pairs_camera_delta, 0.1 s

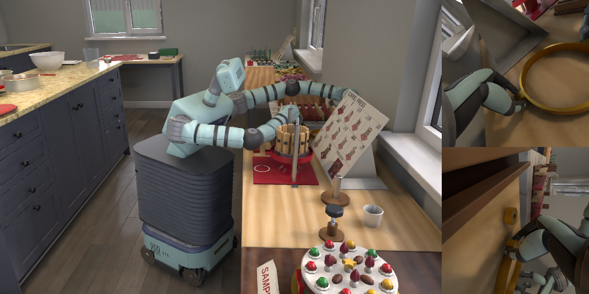R 434 -64 1728, 69 69 22, 10 -39 92, 4, tips 13 28 104, 13 53 105, 5 37 61. L 593 -62 1715, -15 91 39, 9 -38 92, 3, tips 13 -28 104, 14 -51 105, 5 -37 60. Base. Camera 629, -2 -92 -39

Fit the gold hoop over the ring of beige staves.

R: position x=+0 y=-6 z=-3 grip=-4 thumb thumb_x=+2 thumb_y=+14 thumb_z=-5 index index_x=+2 index_y=-14 index_z=-5 middle middle_x=+0 middle_y=+0 middle_z=-3 | L: position x=+0 y=-7 z=-3 grip=-3 thumb thumb_x=+1 thumb_y=-15 thumb_z=-5 index index_x=+2 index_y=+15 index_z=-6 middle middle_x=+0 middle_y=+0 middle_z=-3 | base forward=+0 left=+0 turn_left=+0.0
